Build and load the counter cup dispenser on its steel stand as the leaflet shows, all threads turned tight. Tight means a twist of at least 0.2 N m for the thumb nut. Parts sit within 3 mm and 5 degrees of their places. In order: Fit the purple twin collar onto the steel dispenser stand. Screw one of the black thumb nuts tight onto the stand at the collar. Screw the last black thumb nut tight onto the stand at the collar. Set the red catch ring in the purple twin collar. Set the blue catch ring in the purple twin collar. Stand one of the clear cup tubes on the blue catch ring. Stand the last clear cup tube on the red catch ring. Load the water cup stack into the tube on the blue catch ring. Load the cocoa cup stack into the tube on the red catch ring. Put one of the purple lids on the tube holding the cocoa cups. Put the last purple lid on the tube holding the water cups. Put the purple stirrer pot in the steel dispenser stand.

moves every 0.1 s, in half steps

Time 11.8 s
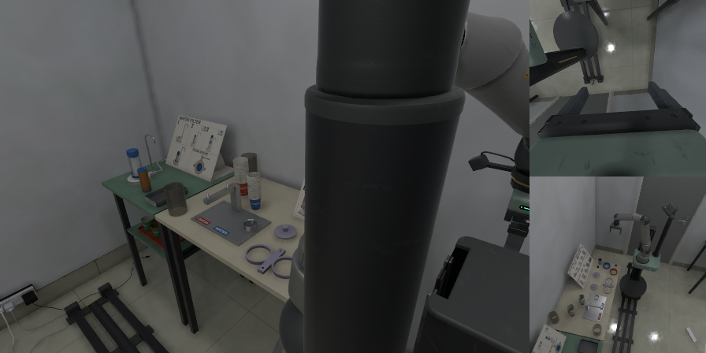C527 R611606363500600500567500574110e534510333

hold
B502500498
B506500493
B513500486
B520500478
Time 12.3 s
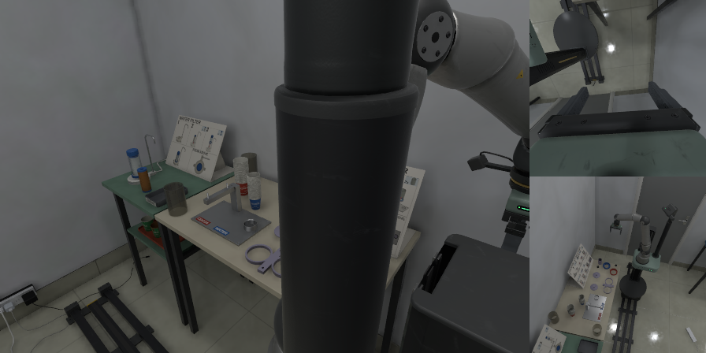C527 R609606363500600500569500572110e532510334

B526501471
B532502465
B538503459
B544505453
B549507448
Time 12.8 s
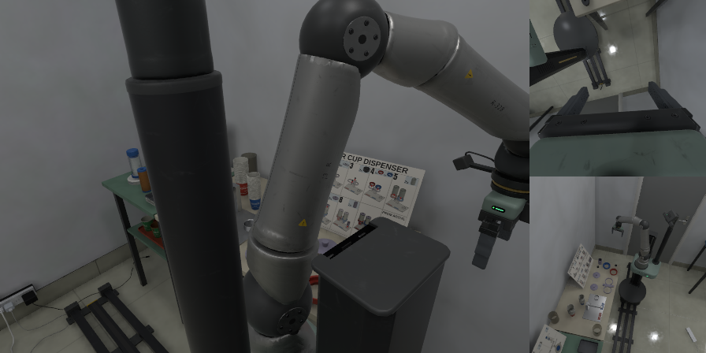C527 R600606361500600500580500560110e521510345

B554510443
B558513439
B561516436
B562520435
B563525433
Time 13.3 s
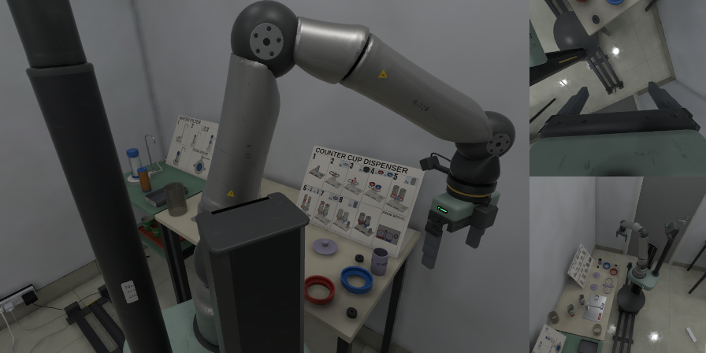C527 R578606360500600500592500539110e499510363

B564529431
B562531431
B560534431
B556537433
B552539435
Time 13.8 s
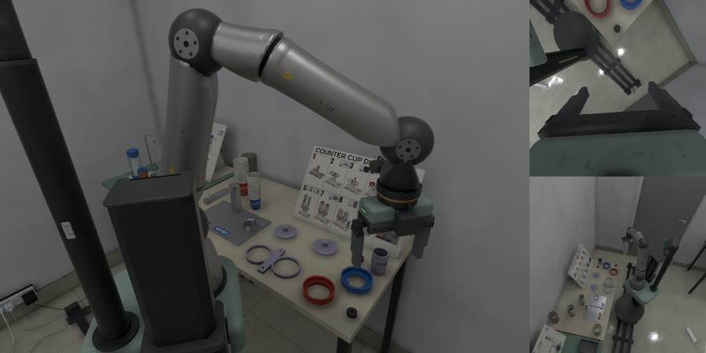C527 R547606358500600500599500513110e472510383

B548539438
B542539441
B537537445
B532534450
B526532456
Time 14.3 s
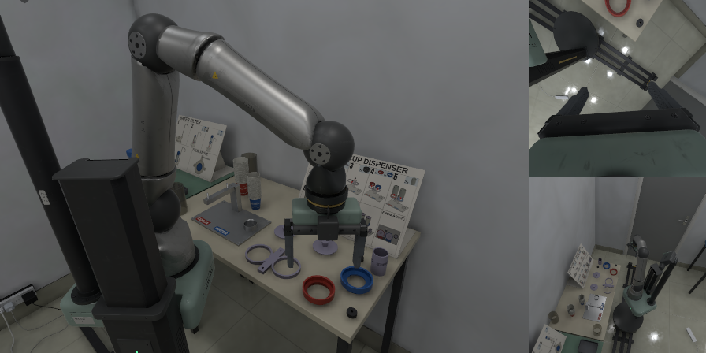C527 R518606357500600500600500492110e449510399

B522528461
B518524467
B513520474
B509515481
B506509488
